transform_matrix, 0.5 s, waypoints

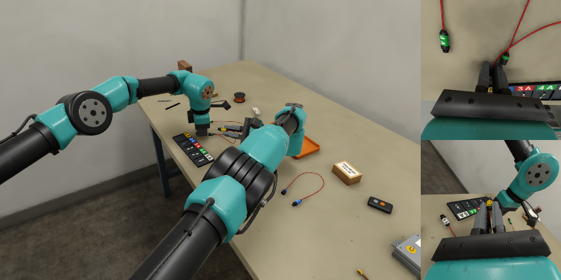R 795 -36 105, -23 97 -1, 68 17 71, 9. L 860 117 15, 9 7 -99, -75 -65 -11, 11. Camera 165 -393 600, 67 45 -59, 54 -84 -4
right matrix: -0.694 0.681 -0.232 0.795 -0.161 0.167 0.973 -0.036 0.701 0.713 -0.006 0.105; gripper: 0.009
left matrix: 0.651 -0.754 0.087 0.860 -0.759 -0.647 0.069 0.117 0.005 -0.111 -0.994 0.015; gripper: 0.011

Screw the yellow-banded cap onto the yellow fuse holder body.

right matrix: -0.898 0.385 -0.213 0.796 -0.193 0.090 0.977 -0.036 0.396 0.918 -0.007 0.126; gripper: 0.000
left matrix: 0.813 -0.575 0.090 0.850 -0.581 -0.811 0.067 0.111 0.035 -0.107 -0.994 0.049; gripper: 0.000
